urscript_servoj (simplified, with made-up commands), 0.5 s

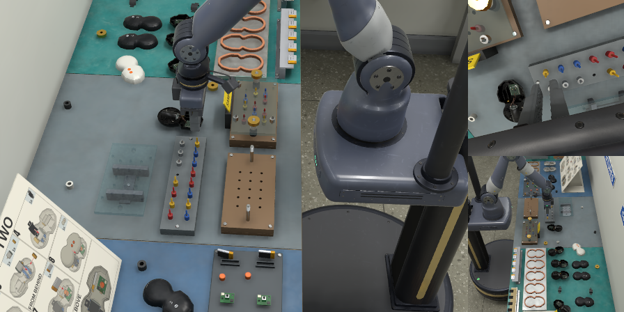R joints -2 36 104 0 40 3, 443 11 898, 0 0 -100, 2 100 0, 13. Torso joints 528. Base. Camera 313 1020 1902, 3 -67 -74, -100 -5 0
servoj([-0.0279, 0.6208, 1.8161, -0.0011, 0.7011, 0.0465])
rq_move(224)
set_torso([0.528])
set_base([0.000, 0.000, 0.0000])

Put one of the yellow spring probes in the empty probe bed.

servoj([-0.0290, 0.6382, 1.8184, 0.0019, 0.6798, 0.0448])
set_base([0.000, 0.000, 0.0001])
